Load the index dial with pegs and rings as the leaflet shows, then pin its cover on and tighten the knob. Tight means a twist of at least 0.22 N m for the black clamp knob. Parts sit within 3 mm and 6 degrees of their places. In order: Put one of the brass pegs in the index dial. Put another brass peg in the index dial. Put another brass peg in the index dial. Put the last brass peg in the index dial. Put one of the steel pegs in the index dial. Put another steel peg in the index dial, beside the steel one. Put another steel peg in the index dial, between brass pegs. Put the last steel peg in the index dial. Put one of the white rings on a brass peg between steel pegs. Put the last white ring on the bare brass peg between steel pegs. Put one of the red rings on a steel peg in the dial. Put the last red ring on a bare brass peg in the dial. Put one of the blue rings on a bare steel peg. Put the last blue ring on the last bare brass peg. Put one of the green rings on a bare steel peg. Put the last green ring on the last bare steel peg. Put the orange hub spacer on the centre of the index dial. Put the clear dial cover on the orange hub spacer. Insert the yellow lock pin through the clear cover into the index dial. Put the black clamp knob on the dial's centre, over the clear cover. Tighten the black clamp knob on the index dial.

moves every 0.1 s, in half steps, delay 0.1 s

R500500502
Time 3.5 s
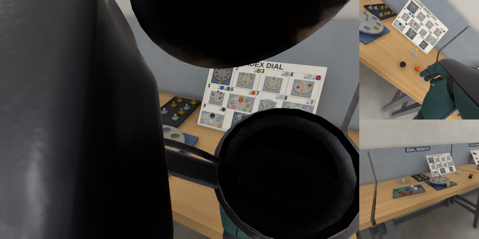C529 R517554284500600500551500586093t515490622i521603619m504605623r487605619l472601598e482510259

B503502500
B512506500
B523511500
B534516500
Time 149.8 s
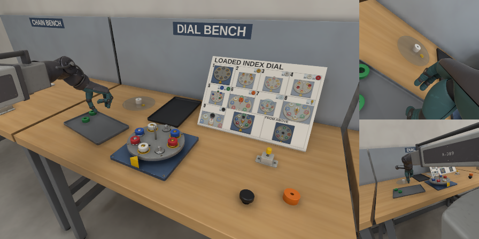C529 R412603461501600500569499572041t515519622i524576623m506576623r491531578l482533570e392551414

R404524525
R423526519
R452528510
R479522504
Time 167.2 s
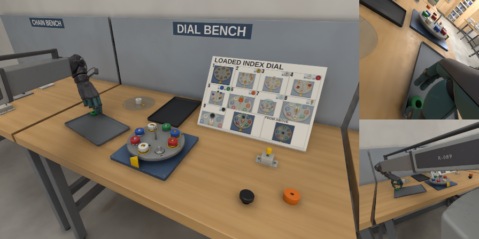C529 R400616482500600500563500423042t515519622i524576623m506576623r491532579l482532570e377563476

R502504498
hold
R502504498
R503504494
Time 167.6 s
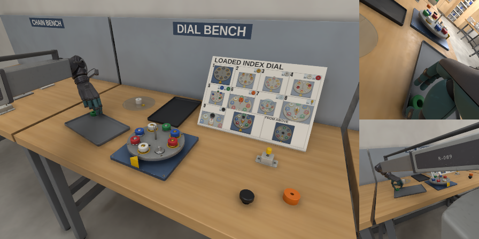C529 R400617482500600500563500423042t515519622i524576623m506576623r491532579l482532570e377564476

R503502490
R504502486
R504502484
R504500482
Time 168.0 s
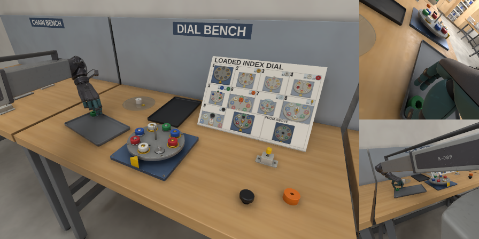C529 R400617480500600500563500423043t515518622i524576623m506576623r491532579l482532570e377564474

R504498484
R504498486
hold
R502500498
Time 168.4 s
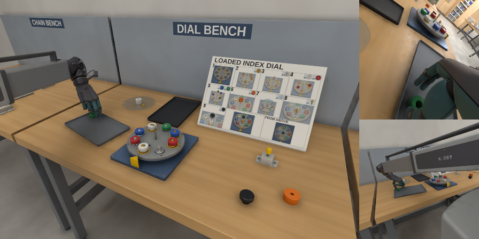C529 R400617477500600500563500423042t515519622i524576623m506576623r491532579l482532570e378564471

hold
hold
R492500499
R484502498
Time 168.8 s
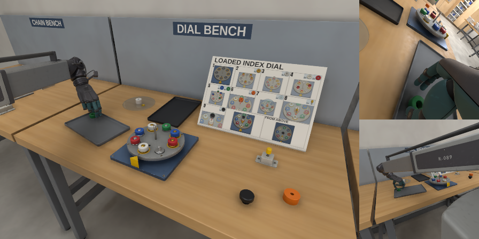C529 R400617476500600500563500423042t515519622i524576623m506576623r491532579l482532570e378564471

R484504498
R488506499
R492506499
R498506500
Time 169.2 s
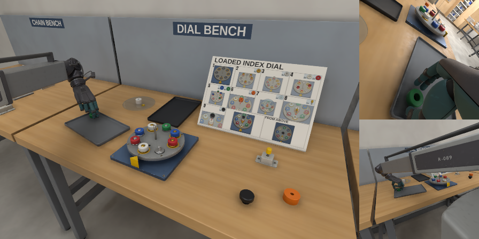C529 R397618476500600500563500423042t515519622i524576623m506576623r491532579l482532570e375565470

hold
hold
Rt500502500i500495500m500498500
Rt500505500i500493500m500495500
Rt500505500m500495500
